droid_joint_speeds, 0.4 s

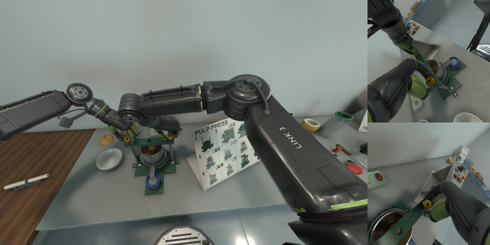R joints 101 -5 -100 82 83 -113 148, 454 27 226, 1 -1 -100, 42 -91 1, 23, tips 14 27 124, 24 64 125, 6 64 125, -10 43 56, -22 41 51. L joints 94 55 -94 93 126 -72 -66, 453 203 223, 0 -1 -100, 16 99 -1, 23, tips 15 -27 124, 24 -65 125, 6 -65 125, -10 -42 56, -22 -42 51. Torso joints 450. Base. Camera 105 -3 624, 73 -6 -68, -8 -100 0

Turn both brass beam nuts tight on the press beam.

[0.13, -0.29, -0.34, -0.78, 0.91, -0.06, 0.84, 0.90, -0.010, -0.035, 0.009, 0.003, 0.016, 0.006, -0.001, 0.011, 0.006, 0.000, 0.000, 0.000, 0.000, 0.000, 0.000, -0.05, -0.43, 0.04, -0.50, 0.11, -0.82, -1.09, 0.91, -0.003, 0.034, 0.009, 0.003, -0.014, 0.004, 0.000, -0.010, 0.004, 0.000, 0.000, 0.000, 0.000, 0.000, 0.000, 0.000, 0.000, 0.000, 0.000]
